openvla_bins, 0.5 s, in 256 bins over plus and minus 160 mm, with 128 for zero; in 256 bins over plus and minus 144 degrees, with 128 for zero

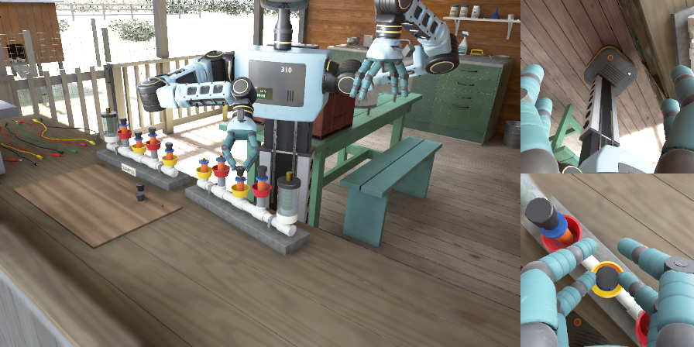R -55 -26 1089, -4 95 -30, -100 -3 1, 18, tips 19 -17 131, 19 17 131, -19 18 131, -19 -18 131. L 306 -208 1020, -3 92 40, -93 13 -36, 112, tips 19 66 131, 19 -66 131, -19 -66 131, -19 66 131. Base. Camera 1465, 3 -92 -40

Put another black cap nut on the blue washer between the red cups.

128 133 130 128 128 128 43 128 128 128 128 128 128 128 127 128 128 128 127 128 128 128 128 128 128 255 128 128 128 128 128 128 128 128 128 128 128 128 128 128 128
